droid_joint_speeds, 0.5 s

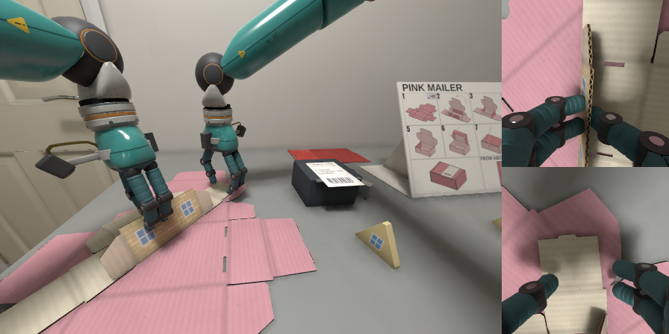R joints 99 67 -107 100 -85 58 40, 478 -271 837, 2 0 -100, -98 -18 -2, 49, tips 0 -34 145, 12 33 146, -12 33 146. L joints 93 12 -74 63 -88 87 80, 440 -104 856, -20 -4 -98, 96 19 -20, 0, tips 0 8 145, 12 -6 145, -12 -6 145. Torso joints 467. Base. Head -45 25. Camera 172 -65 1049, 64 -64 -42, -71 -71 0

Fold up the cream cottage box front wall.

[0.18, -0.10, 0.13, -0.17, 0.30, 0.38, -0.11, 0.61, 0.000, 0.000, 0.000, 0.000, 0.000, 0.000, 0.000, 0.000, 0.000, 0.08, 0.09, -0.17, 0.62, -0.36, -0.11, 0.60, 1.00, 0.000, 0.000, 0.000, 0.000, 0.000, 0.000, 0.000, 0.000, 0.000, 0.000, 0.000, 0.000, 0.000, 0.00, 0.00]
